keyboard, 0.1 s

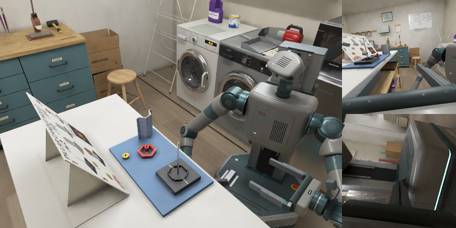R 339 1280 1058, 99 9 13, -9 100 -1, 3. L 319 679 596, -70 7 71, 71 -5 70, 128. Base. Camera 1567, -1 58 82, 100 1 0

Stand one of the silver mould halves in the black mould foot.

R> a2 r7 s1 x3
